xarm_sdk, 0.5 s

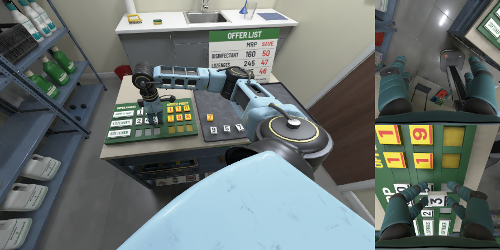R 471 -172 74, 0 -1 -100, -85 52 0, 35, tips 19 -26 131, 19 25 131, -19 26 131, -19 -27 131. L 473 273 277, 0 0 -100, 0 -100 0, 112, tips 19 66 131, 19 -66 131, -19 -66 131, -19 66 131. Base. Head -40 54. Camera 110 -46 527, 44 -37 -81, -64 -77 0
right.set_servo_cartesian([471.4, -172.2, 74.1, -179.8, -0.4, -121.3])
right.set_gripper_position(265)
right.move_thumb(18.6, -25.5, 131.0)
right.move_index(18.6, 25.4, 130.7)
right.move_middle(-18.6, 26.4, 131.2)
right.move_ring(-18.6, -26.6, 131.0)
left.set_servo_cartesian([472.7, 273.0, 276.6, -180.0, 0.1, 0.0])
left.set_gripper_position(850)
left.move_thumb(18.6, 66.1, 131.0)
left.move_index(18.6, -66.1, 131.0)
left.move_middle(-18.6, -66.1, 131.0)
left.move_ring(-18.6, 66.1, 131.0)
base.move(0.0, 0.0, 0.0)
head.move(-40.0, 54.3)

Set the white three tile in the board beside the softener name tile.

right.set_servo_cartesian([489.7, -88.5, 56.1, -179.9, 0.1, -123.0])
right.set_gripper_position(269)
right.move_thumb(18.6, -25.8, 131.1)
right.move_index(18.6, 25.8, 130.8)
right.move_middle(-18.6, 21.4, 130.2)
right.move_ring(-18.6, -21.6, 130.0)
left.set_servo_cartesian([472.6, 273.9, 276.4, -180.0, 0.2, 0.0])
base.move(0.0, -0.1, 0.0)
